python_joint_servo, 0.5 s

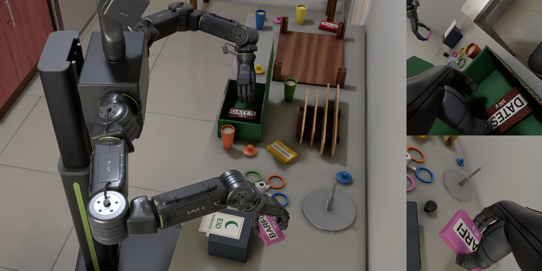R joints 107 92 -106 113 83 -53 -6, 470 -412 154, 7 -15 -99, 90 44 0, 49, tips 14 9 105, 17 70 105, 3 70 105, -11 67 102, -23 66 92. L joints 58 62 -59 111 104 -71 -61, 446 194 105, 13 -1 -99, 15 99 1, 53, tips 13 -6 104, 18 -71 105, 3 -72 105, -10 -72 102, -23 -74 92. Torso joints 710. Base. Camera 305 -1253 1257, 0 73 -68, 100 0 0
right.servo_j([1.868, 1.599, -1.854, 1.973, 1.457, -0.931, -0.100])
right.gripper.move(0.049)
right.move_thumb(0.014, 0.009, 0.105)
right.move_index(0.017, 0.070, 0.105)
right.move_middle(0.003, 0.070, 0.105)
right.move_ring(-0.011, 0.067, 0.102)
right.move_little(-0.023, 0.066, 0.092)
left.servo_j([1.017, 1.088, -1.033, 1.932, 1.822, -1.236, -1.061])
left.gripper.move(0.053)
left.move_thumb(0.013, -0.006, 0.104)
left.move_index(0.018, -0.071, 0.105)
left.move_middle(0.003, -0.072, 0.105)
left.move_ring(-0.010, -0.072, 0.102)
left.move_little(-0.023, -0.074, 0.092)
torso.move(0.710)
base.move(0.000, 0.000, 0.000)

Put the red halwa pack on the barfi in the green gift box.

right.servo_j([1.863, 1.574, -1.856, 1.958, 1.454, -0.919, -0.098])
right.gripper.move(0.034)
right.move_thumb(0.013, 0.021, 0.104)
right.move_index(0.018, 0.065, 0.106)
right.move_middle(0.003, 0.065, 0.104)
right.move_ring(-0.011, 0.066, 0.102)
right.move_little(-0.023, 0.067, 0.092)
left.servo_j([1.017, 1.297, -0.959, 2.004, 1.837, -1.126, -0.977])
left.move_index(0.018, -0.072, 0.105)
left.move_little(-0.022, -0.074, 0.092)
